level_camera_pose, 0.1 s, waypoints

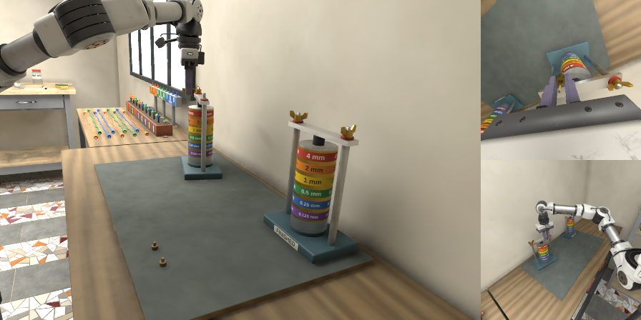R -152 120 1053, 0 100 0, -19 0 98, 16. Base. Camera 1264, 2 30 95, 100 -5 0
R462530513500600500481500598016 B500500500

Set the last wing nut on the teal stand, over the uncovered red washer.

R474521505500600500480500598000
